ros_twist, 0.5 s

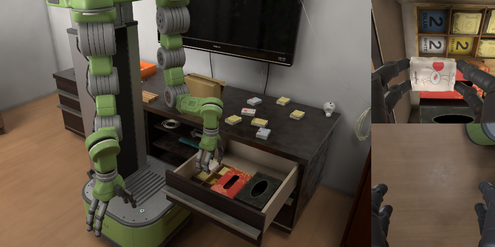R 315 -415 547, 1 0 -100, 0 100 0, 126, tips 18 -74 147, 18 74 147, -18 74 147, -18 -74 147. L 373 49 496, 1 0 -100, 0 100 0, 64, tips 18 40 147, 18 -40 147, -18 -40 147, -18 40 147. Base. Camera 941 -885 1271, -52 71 -47, 80 59 0

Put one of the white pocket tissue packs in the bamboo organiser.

right_twist: {linear: {x: 0.005, y: 0.000, z: -0.004}, angular: {x: 0.00, y: 0.01, z: 0.00}}
right_gripper: {position: 0.126}
right_thumb: {thumb_x: 0.000, thumb_y: 0.000, thumb_z: 0.000}
right_index: {index_x: 0.000, index_y: 0.000, index_z: 0.000}
right_middle: {middle_x: 0.000, middle_y: 0.000, middle_z: 0.000}
right_ring: {ring_x: 0.000, ring_y: 0.000, ring_z: 0.000}
left_twist: {linear: {x: 0.005, y: 0.000, z: -0.004}, angular: {x: 0.00, y: 0.01, z: 0.00}}
left_gripper: {position: 0.061}
left_thumb: {thumb_x: 0.000, thumb_y: 0.000, thumb_z: 0.000}
left_index: {index_x: 0.000, index_y: 0.000, index_z: 0.000}
left_middle: {middle_x: 0.000, middle_y: 0.000, middle_z: 0.000}
left_ring: {ring_x: 0.000, ring_y: 0.000, ring_z: 0.000}
cmd_vel: {linear: {x: -0.019, y: 0.000}, angular: {z: 0.000}}
